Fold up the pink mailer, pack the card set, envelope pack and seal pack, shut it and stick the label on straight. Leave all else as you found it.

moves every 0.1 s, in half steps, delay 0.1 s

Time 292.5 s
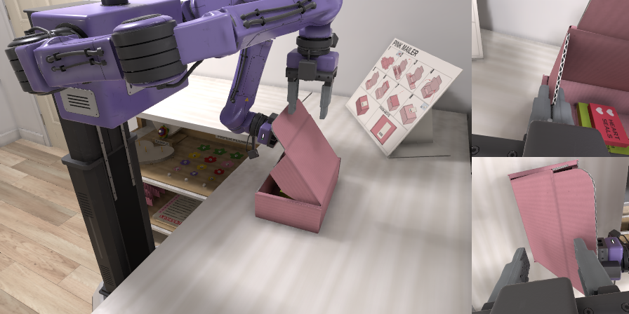C530 R538574425499600500410499543058e469528379 L548608454589521459458499409006e517516490

R494514501
R487526501498500496500
R475534507492500487500
R467532511486500475500
R464534516482500464500
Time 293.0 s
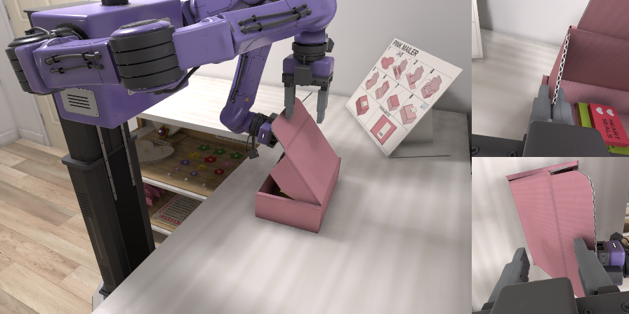C530 R536577426502600498410503543058e468529378 L548608454589521459458499409006e517516490

R465540514479500457500
R475548511479500455500
R485554507480500456500
R502558501486500465500
R514556495
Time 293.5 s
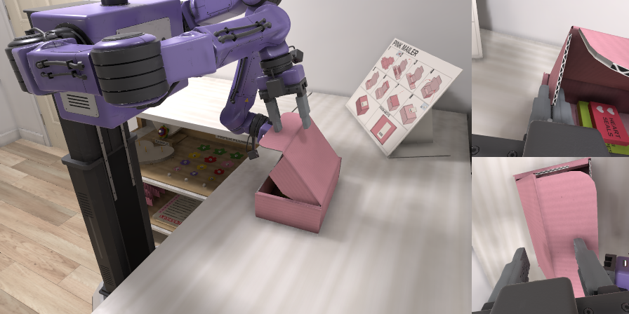C530 R531584428529595485415533541058e464532371 L548608453589521459458499409006e517516490

R521548491
R525540489
R523532489
R520526490
hold
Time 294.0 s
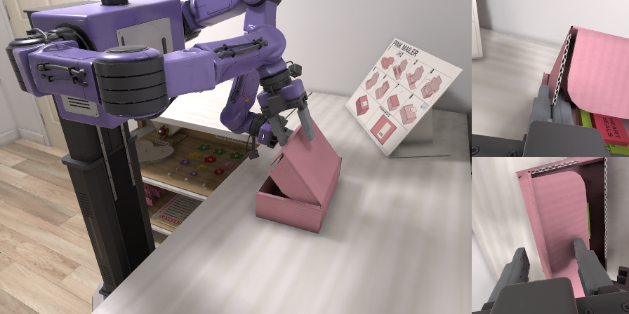C530 R535592427535592483417539540058e464536370 L548608453589521459458499409006e518516490

hold
hold
R504506498498500499460
R504506498498500499460
R502504497498500499460
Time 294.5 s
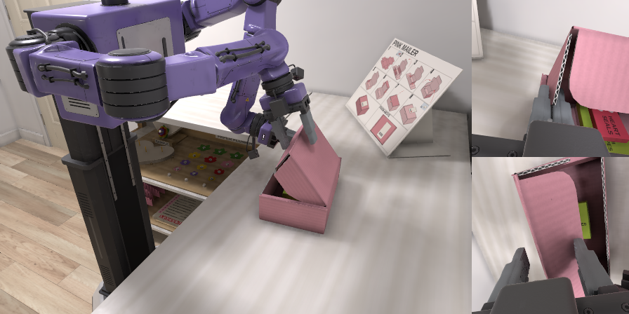C530 R536593426535592483417539540044e464537370 L549608453589521460459499409006e518516490

R500504500499500502482
hold
R497508500500502503495 L498498499
hold
hold
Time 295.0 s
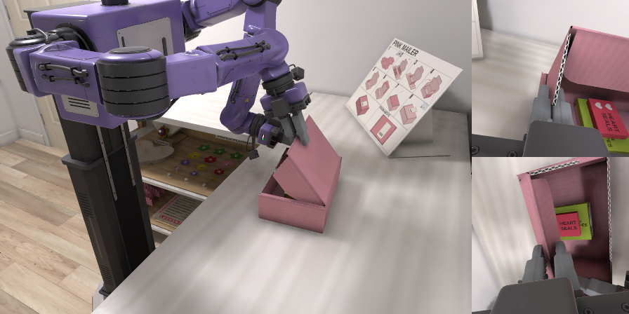C530 R536593426536592482417540539015e464536370 L548609454589521459459499409006e517516490

hold
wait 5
R499506502 L500498500500500500512
R499504502502500501500 L496498502
R500502500 L476494509
R503500500500500500496 L451490519499502502500
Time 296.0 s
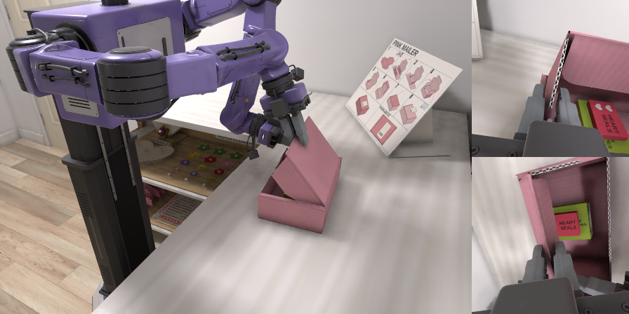C530 R536593426536592482417540539014e464537370 L548608453589520459459499409018e517516490

R503498500500500500509 L426484530
R500502500498500496500 L419480543500500500500e474488474
R488516503491500481500 L450478562500488500500e489490492
R475534511484500464500e493516490 L490480585500472500500e507490518
R465550514478502449500e496518495 L533480614500456500500e524488542
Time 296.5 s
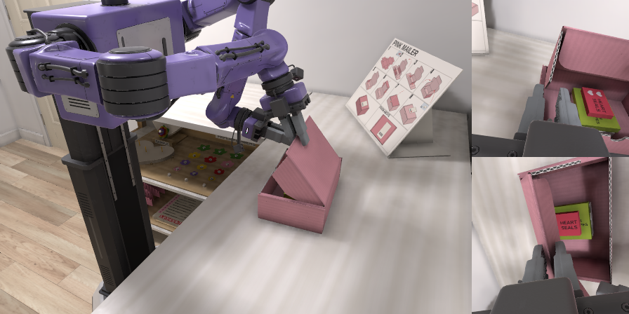C530 R536593426538591481418542538014e464537370 L537605459589521459459498409018e513514486

R464560516475500442500e505520506 L553482631500446500500e532486558
R468566514473500438500e517518520 L546486606500456500500e527488552
R471566513477498443500 L529492566e518494536
R479550512488496469500 Le508498516
R486530509500492500500
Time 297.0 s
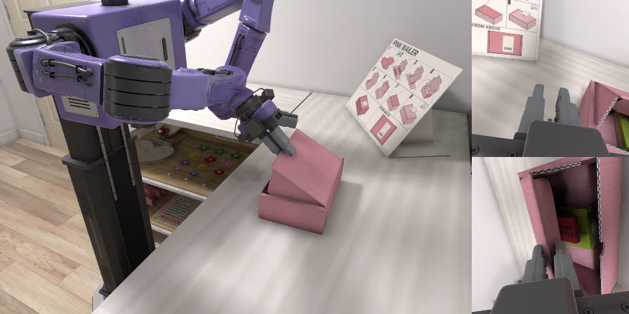C530 R530603428566568468439574529015e465540371 L543602479596521484484498401018e518512494

R491514506512494528500
R494506505518496543505
R492504504522498548500
R494502505522498548505
R492502504522498548500
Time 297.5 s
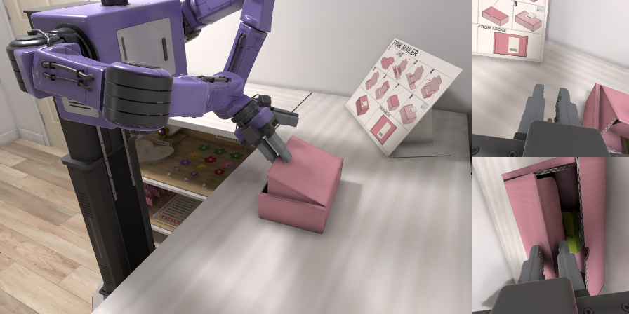C530 R528607430559576473431565531021e464542370 L544602480597521486486498401018e518512495

R489500505522498548509
R485500507521500550500
R482498507522500548514
R477498511521500545500
R476498512518500540519
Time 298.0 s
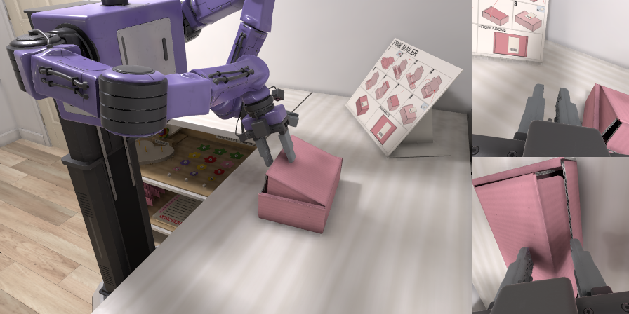C530 R526607430535592484415538537049e463543369 L544602480597521486486498401018e518512495

R475510514513500529500
R476524512507500520500
R477540511507500515500
R479550509506500512500e497534500
R482550507e496536499
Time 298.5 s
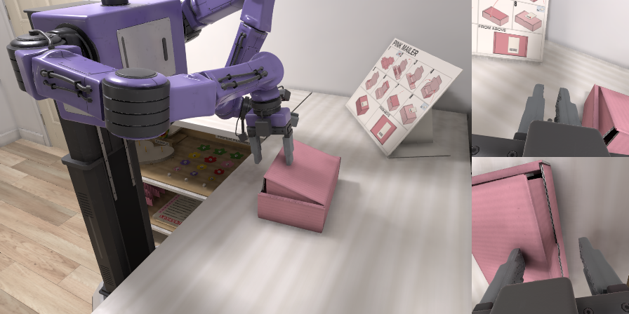C530 R522608432514599493409516539070e464545370 L544602480597521486486498401018e518512495

R484546505e496530499
R490538503e497524500
R493534502e497520500
R497524500
hold
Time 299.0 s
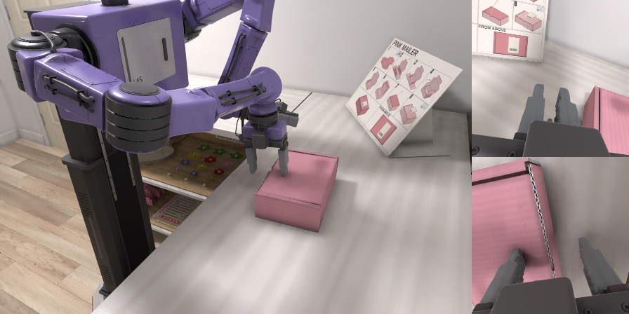C530 R519617434510599496409511540070e463550370 L544602480597521486486498401018e518512495

hold
hold
hold
hold
L506502499
hold
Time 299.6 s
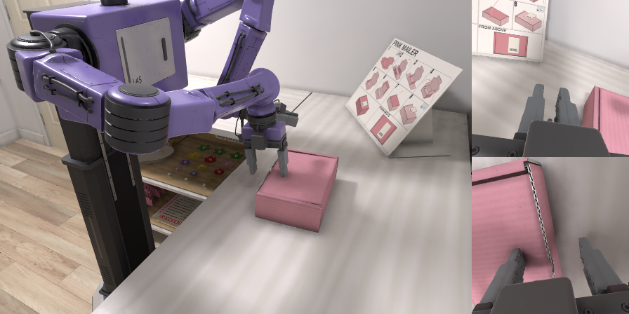C530 R519617434512599495409513540070e463550370 L543602480597521486486498401018e518512495

hold
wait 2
R497480500
R495452496498500503460
R483446473481504489500
R468456442460510470500
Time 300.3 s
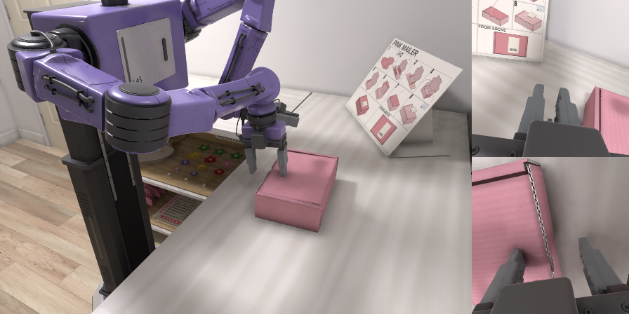C530 R519617434511599495409512540070e463549370 L544602480597521486486498401018e518512495

R441486405444512451500
R424506377439510441500e455446453
R413518357441504432500 L500500500
R410524352446500428500
R407526353450496426500
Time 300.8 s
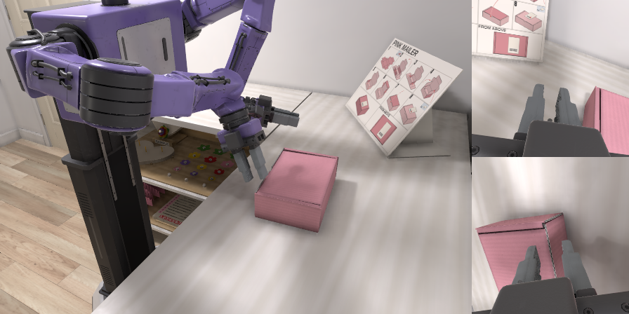C530 R509612417536586464420548535030e458538363 L544602480597521486486498401018e518512495

R405526356453492426500
R405520356460490429500e486476492
R410514352468488432500
R417500345478490442500
R426486340485490452500
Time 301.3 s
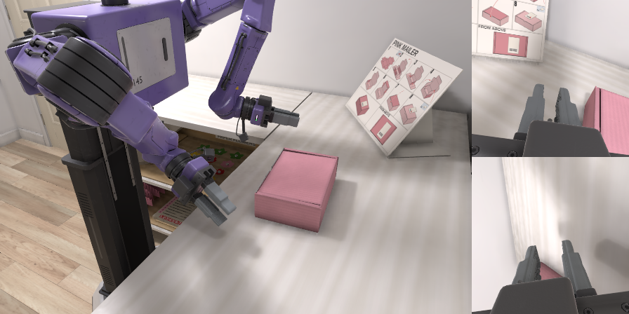C530 R492617389570547446452587512030e452532359 L544602480597521486486498401018e518512495

R438468334492494464500e432440468
R448454333499496474500e422412475
R460442334503498485500
R469434336509500494500
R478430337513502502500
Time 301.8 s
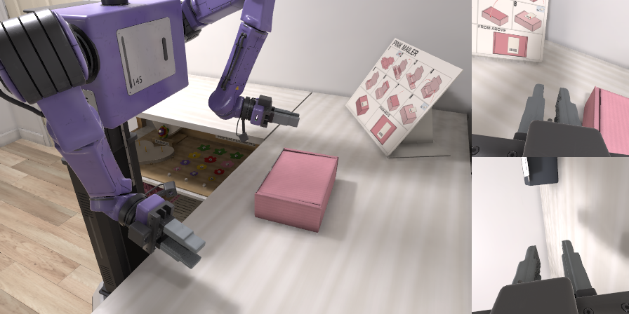C530 R481612358582525448474596505030e440521354 L544602480597521486486498401018e518512495

R482428341520504510500
R486438361526506519500
R488452387527508524500
R490470426521510523500
hold
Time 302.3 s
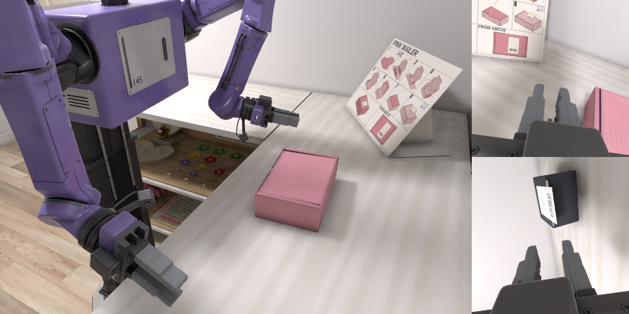C530 R478600330580536452468593517030e431496364 L544602480597521486486498401018e518512495

hold
hold
hold
hold
hold
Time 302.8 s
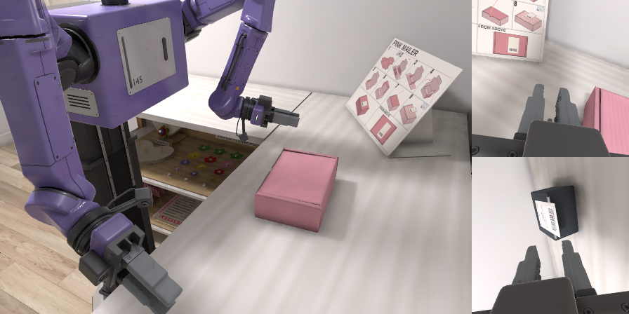C530 R477598325575544451463590523030e431491368 L544602480597521486486498401018e518512495

hold
hold
R499500502
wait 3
R521524491490498483500
R540546480480496466500
R555568469472496450500e500664388
R558574458469498445500
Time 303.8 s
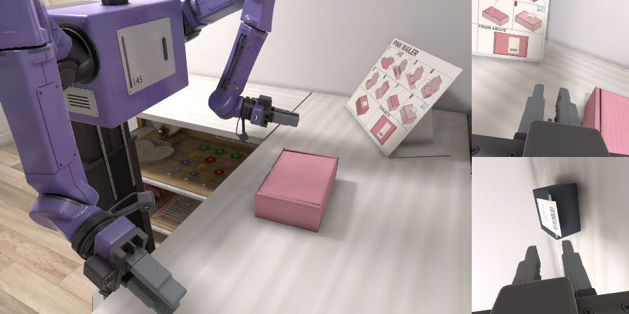C530 R479600325579538451468593519030e432496363 L544602480597521486486498401018e518512495

R561570453469500450500
R567560450475502459500
R576542447483502473500
R582526446
R570514455
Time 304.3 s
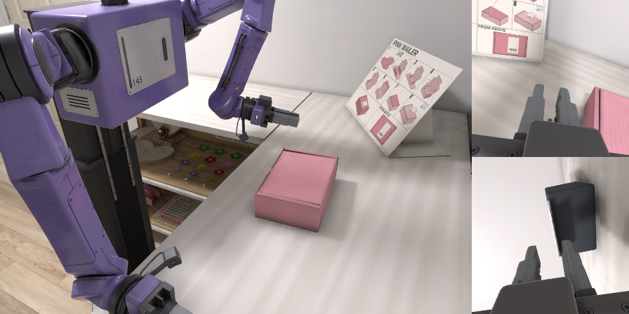C530 R491612317585506448495600503030e433527349 L544602480597521486486498401018e519512495

R554506467
R530502482
R516498492500500500470
hold
hold
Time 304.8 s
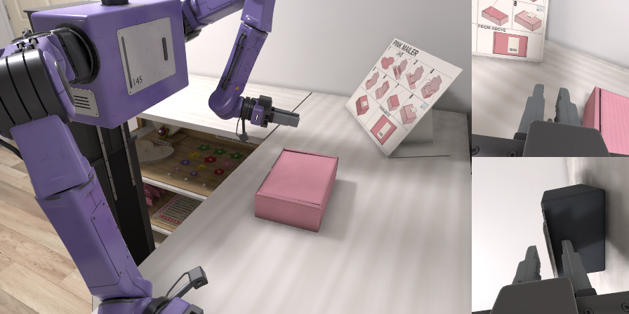C530 R502614310585500448500600500028e437533350 L544602480597521486486498401018e518512495

hold
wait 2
R496500502
R490498507
R475496517
R457492528
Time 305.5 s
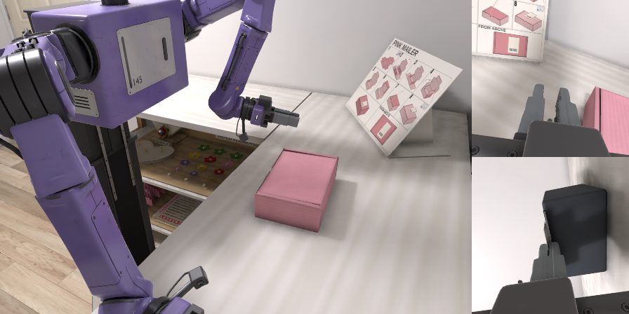C530 R502614310585500448500600500000e437532350 L544602480597521486486498401018e518512495

R435482542
R419470550
R407454556500500503500
R406438565502498504500 L501500496502500501516
R429432597497488498500 L502494467507500515500
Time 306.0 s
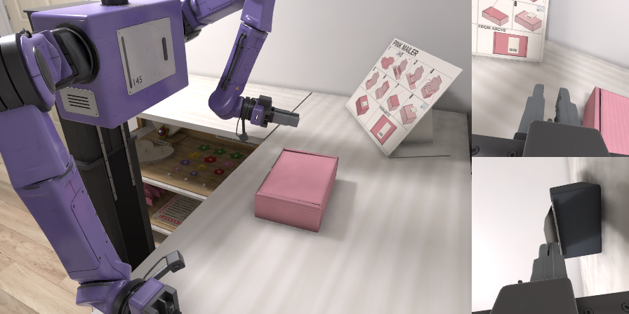C530 R490610317585501448499600500000e432527349 L544602480597521486486498401018e518512495

R460440632491478491500 L503488435512502531500
R495458660488474489500 L503482408514504545500
R520478673488476489500 L505478395517506552500
R537490676490482490500 L506478393517508557500
R547498676493486492500 L507478396516508559500e521500597
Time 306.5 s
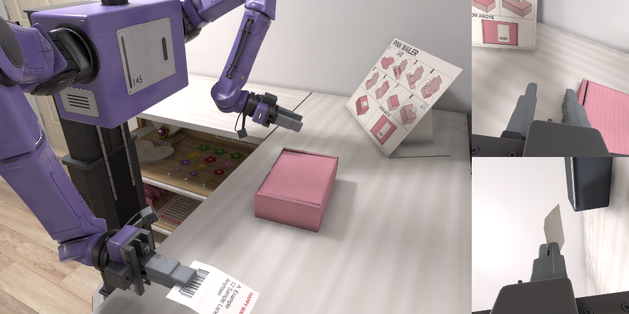C530 R483601340590497457502600497000e425520348 L544601469591539488485503401034e521506508

R558500674 L505478402515510561500
R565500672495494496500 L504480406515510561500
R575502669 L503480408512512561500
R580502665499498502500 L502480410512512561500
R584504663502500504500 L501480411512512561500
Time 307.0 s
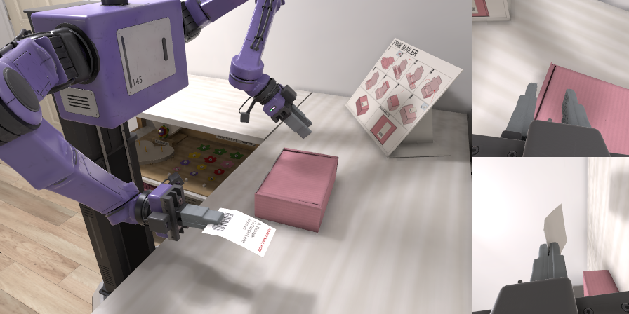C530 R493601373592492462506600493000e428537346 L546597451569572490478507403034e525507521

R587504663505502506500 L499480413514512559500
R588506664507502508500 L498480414514512559500
R590506662509502509500 L497480416514514559500
R594504660510502510500 L496478420512514561500
R594502656510502510500 L495478425514514559500
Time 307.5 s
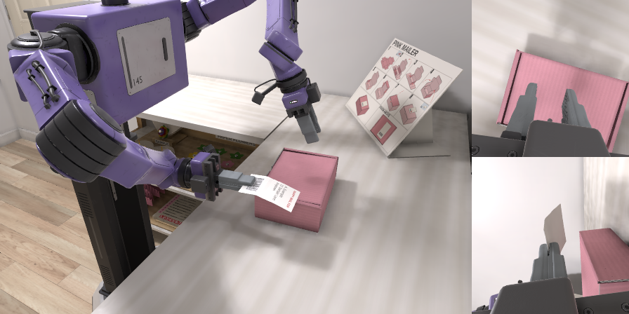C530 R509601402592495461503600495000e449553358 L546593434536593494469506405034e526512516

R589498639510502510500 L496480435513514554500
R577498615509500509500 L497482446510512544500
R552498578 L497488463505508531500
R530498544505498504500 L498492479
hold
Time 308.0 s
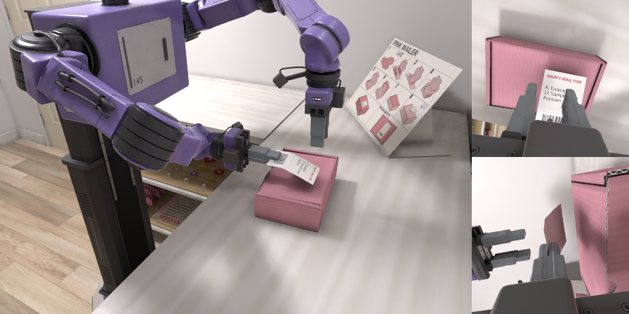C530 R525601427591502459498600500000e465560376 L546590422503600500460501408034e525518502

hold
R500500503
hold
hold
hold
L499498502
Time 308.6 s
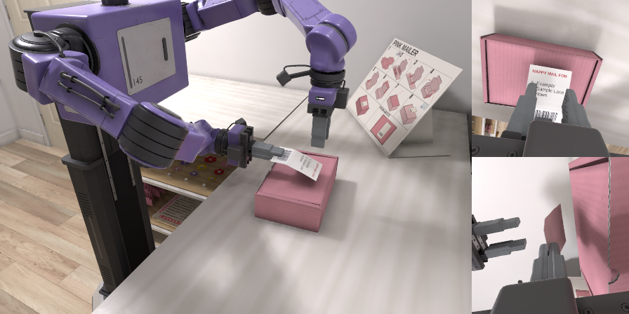C530 R527601429592504460497600502000e466561377 L545589421500600500460500408034e525519501

L497498500
hold
L497500500
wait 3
R500516500502500507500 L499526502
R501532498505500514500 L497552500
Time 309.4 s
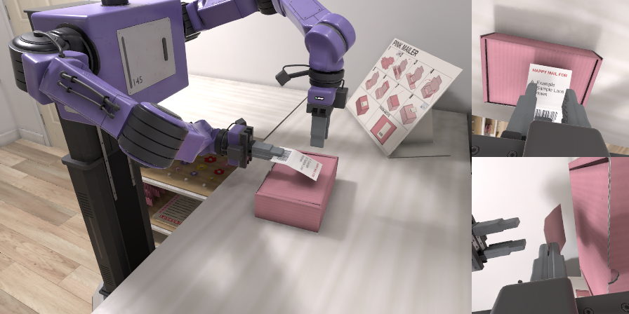C530 R527601429592504460497600502000e466561377 L545589421500600500460500408034e525519501

R501548498507500520500 L496576502
R502552497509500521500 L496584502
R501546498509500519500 L496574502
R501534498507500515500 L496562502
R500520500 L497566500
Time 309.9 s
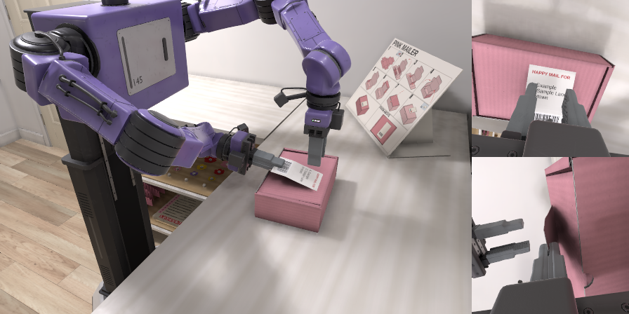C530 R527609429590516460485599506000e464564376 L544602421500600500460500408034e526525501

L497576500
L497574500
L497560500
L498538499
hold
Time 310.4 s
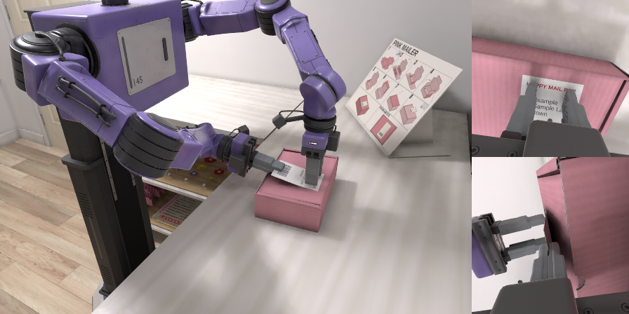C530 R527611429590519461482598507000e463565376 L544615421500600500460500408034e527532499

hold
hold
R499496502500500500510 L500508500
R496492502500500500509
hold
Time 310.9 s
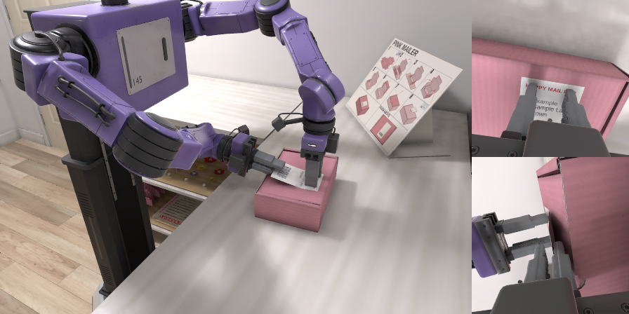C530 R527611429590519461482598507010e463565376 L544615421500600500460500408034e527533499

R497494500
R484496505
R468496514
R449494522e511498513
R442494525 L499506502
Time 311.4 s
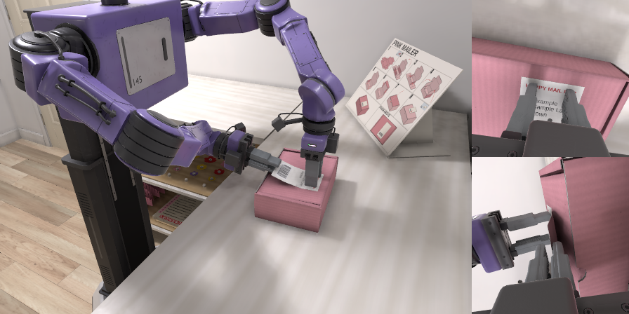C530 R524610430590519461483598507009e464564376 L544615421501600500460500408034e527533499

R453494520 L495494504
L485482507
L464482516
L445488524
L446506523
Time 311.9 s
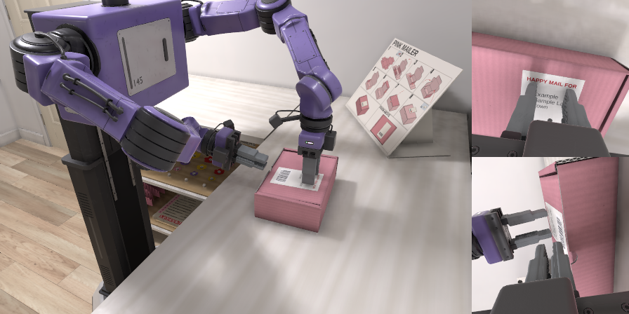C530 R517609433590519461482598508009e466563379 L541614423500600500460500409034e527531500

L463522517
L481524509
L491516506
L492494504
L482482507
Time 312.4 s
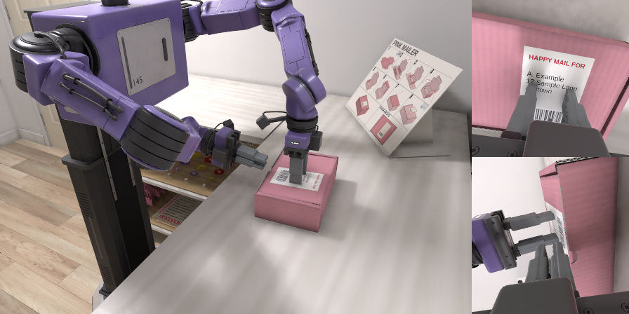C530 R517609433590519461483598507009e466563379 L536615425501600500460500408034e528530503

L461482516
L445488524
L448508524
L463522517
L481524509
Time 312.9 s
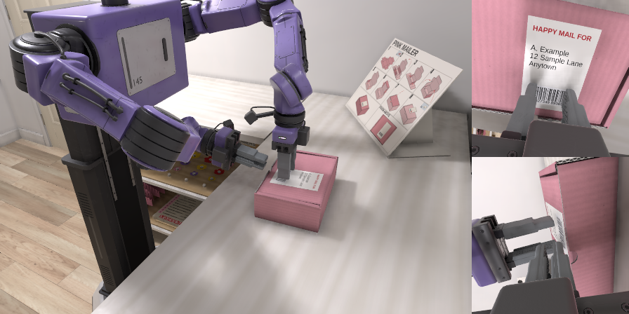C530 R517609433590519461483598507009e466563379 L529614428500600500460500408034e529528506

L492518504
L497508500
hold
hold
R487484478 L497484500
R476470455500500500540 L499458504502500501540
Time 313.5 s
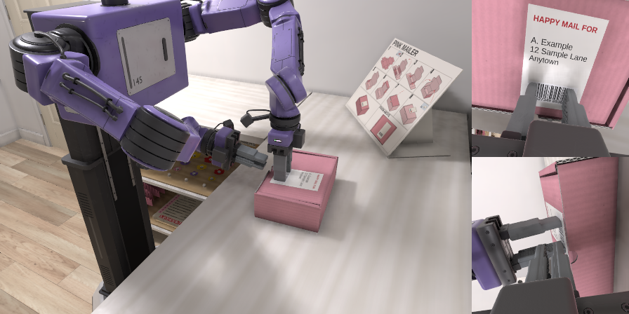C530 R517609433590519461483598507009e466563379 L527616429501600500460500408034e529528507

R463456436500500500540 L514428528500500500540
R457450427500500500540 L530406554500500500534
R453450426500500500521e447452424 L545396577
R456450428e439452424 L551394589
R461456434e438460432 L549404583
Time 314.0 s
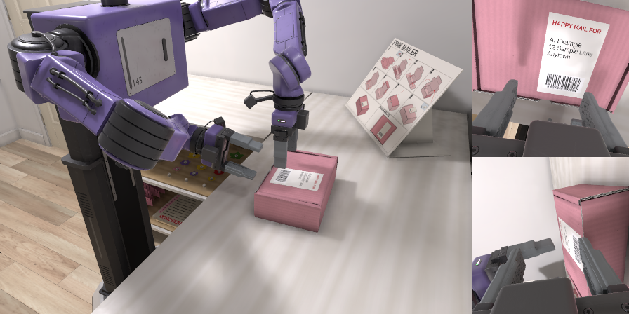C530 R511602423590519461482598508070e461555368 L530604435501600500460500408080e529521515

R467462444e446464445 L540420571
R478474462e462478464 L526446546
R488486479
hold
L502496504
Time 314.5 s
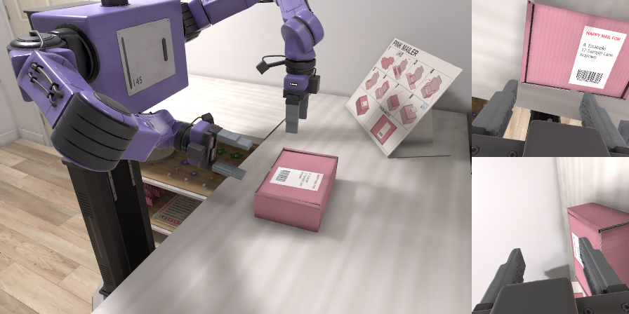C530 R505595413590519461482598508070e451549358 L537590447500600500460500408080e528514528

hold
hold
hold
hold
hold
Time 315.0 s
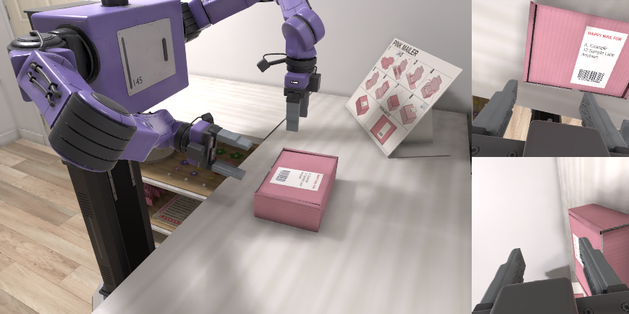C530 R505595413590519461482598507070e451549358 L537589448500600500460500408080e528514529

hold
hold
L500500500
hold
hold
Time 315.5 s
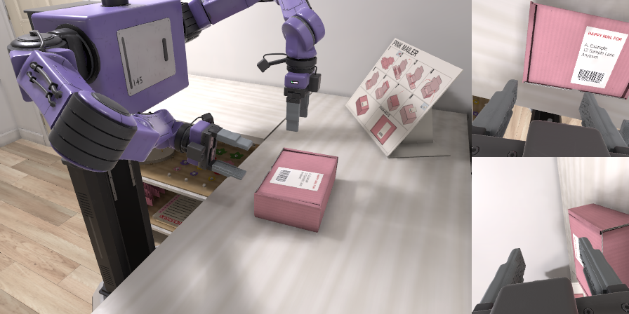C530 R505595413590519461482598507070e451549358 L537589448500600500460500408080e528514529

done
